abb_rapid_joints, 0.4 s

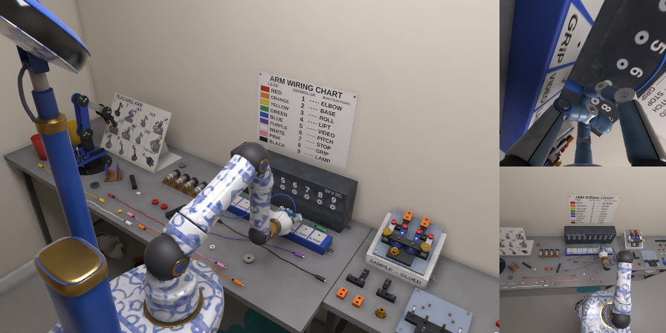R joints 6 57 3 118 -7 -66 1, 659 -2 877, 94 6 -34, 34 -4 94, 17, tips 0 28 102, 9 6 143, -9 8 143. Torso joints 570. Base. Camera -380 -597 1841, 67 52 -53, 62 -79 1
MoveAbsJ [5.7,57.3,3.1,118.4,-7.0,-65.6,1.3], vmax, fine, tool0;
g_MoveTo 17.4;
Set_thumb [0.0,28.0,102.4];
Set_index [8.7,6.0,142.7];
Set_middle [-8.8,7.6,142.5];
Set_torso [569.8];
Set_base [0.0,0.0,0.0];

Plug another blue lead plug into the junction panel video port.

MoveAbsJ [5.7,57.3,3.1,118.4,-7.0,-65.5,1.3], vmax, fine, tool0;
g_MoveTo 25.9;
Set_thumb [0.0,28.0,100.9];
Set_index [14.1,8.2,145.4];
Set_middle [-14.6,8.9,145.2];
Set_base [0.1,-0.1,0.0];
